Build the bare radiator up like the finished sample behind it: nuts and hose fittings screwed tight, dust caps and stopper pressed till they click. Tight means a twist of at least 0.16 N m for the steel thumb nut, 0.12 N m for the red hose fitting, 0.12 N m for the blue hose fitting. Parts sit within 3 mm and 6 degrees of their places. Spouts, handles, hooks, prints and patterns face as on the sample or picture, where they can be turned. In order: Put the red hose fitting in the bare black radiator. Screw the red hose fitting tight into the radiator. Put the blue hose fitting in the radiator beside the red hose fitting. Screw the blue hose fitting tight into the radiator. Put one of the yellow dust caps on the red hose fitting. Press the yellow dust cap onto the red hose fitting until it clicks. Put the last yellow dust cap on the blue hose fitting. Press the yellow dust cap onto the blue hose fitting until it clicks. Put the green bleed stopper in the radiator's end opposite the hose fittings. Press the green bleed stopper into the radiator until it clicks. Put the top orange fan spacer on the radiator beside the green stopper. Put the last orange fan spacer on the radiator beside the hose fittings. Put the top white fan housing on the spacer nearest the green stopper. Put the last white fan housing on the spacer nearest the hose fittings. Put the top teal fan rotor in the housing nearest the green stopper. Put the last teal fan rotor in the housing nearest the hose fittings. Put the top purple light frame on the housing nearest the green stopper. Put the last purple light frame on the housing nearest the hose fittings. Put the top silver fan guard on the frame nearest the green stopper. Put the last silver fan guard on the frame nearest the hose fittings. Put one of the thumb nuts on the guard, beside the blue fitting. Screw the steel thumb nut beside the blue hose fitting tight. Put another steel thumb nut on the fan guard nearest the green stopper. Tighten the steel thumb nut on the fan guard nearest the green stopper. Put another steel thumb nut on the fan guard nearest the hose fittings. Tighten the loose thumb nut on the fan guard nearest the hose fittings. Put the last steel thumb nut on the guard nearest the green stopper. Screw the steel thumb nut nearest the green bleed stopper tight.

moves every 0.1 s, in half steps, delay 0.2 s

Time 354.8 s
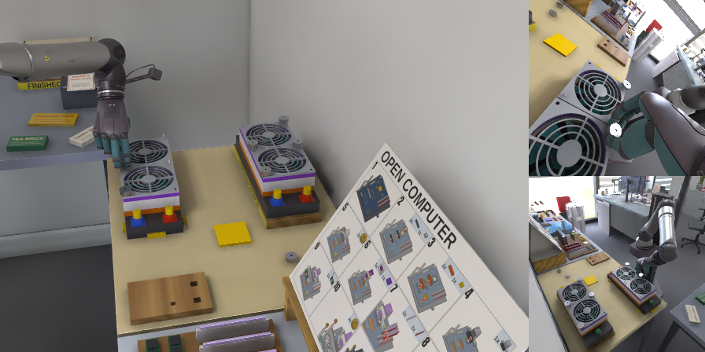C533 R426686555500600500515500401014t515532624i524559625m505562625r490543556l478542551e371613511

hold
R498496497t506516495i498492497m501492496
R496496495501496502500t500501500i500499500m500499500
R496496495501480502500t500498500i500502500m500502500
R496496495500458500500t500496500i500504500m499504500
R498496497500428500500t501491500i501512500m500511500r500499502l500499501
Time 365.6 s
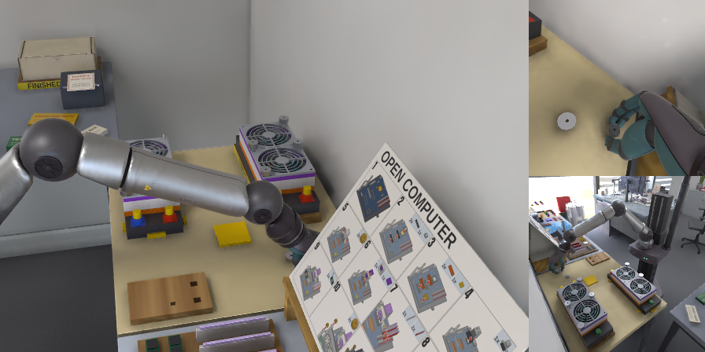C533 R532706481500600500598500522019t515530625i524563627m506563626r490540566l478539560e423624460

Rt501514495i499496498m500497497l501500497
R497496500t501512496r500500497
R497484500t501512497i499492498m500493498r500500497l501500497
R495472504t501511497r500500497
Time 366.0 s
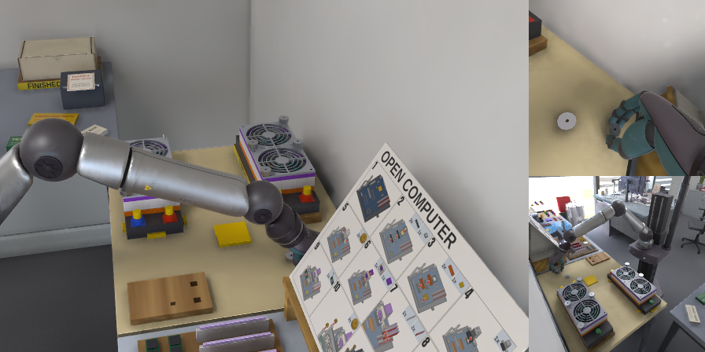C533 R532706481500600500598500522017t515532624i524563626m506564625r490540564l479539558e423624460

R479462519500496500500r500500497l500500498
R458458540500490500500r500500497l500500498
R431460564500482500500
R414462582500476500500r500501497l500501498
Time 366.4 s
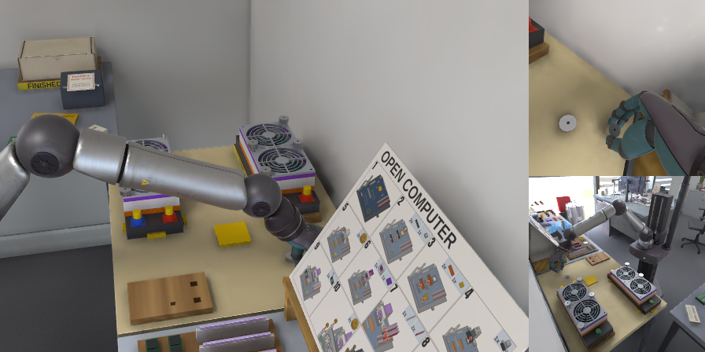C533 R530702482500600501597500523017t515531624i524562626m507563626r490540560l479539555e422623460

R403466591500474500500
R400466596500472500500
R397466596500472500500i499494498m499494497r499501499l500501499
R398466597500472500500
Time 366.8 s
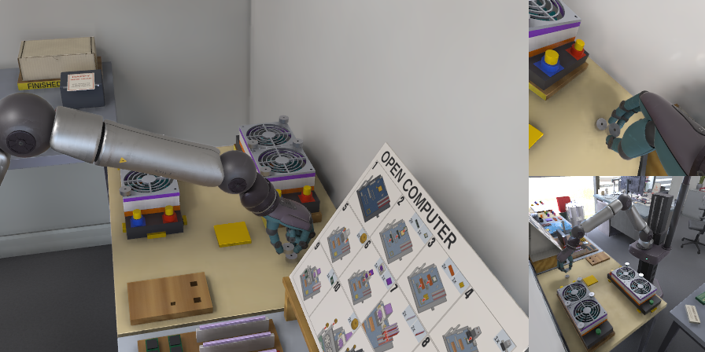C533 R517697495500600500594499535017t515531624i524562626m507563626r490541557l479540553e413614462

R398466597500474500500
R400466596500474500500r500501499l500501499
R397466596501472502500
R399466595501472502500
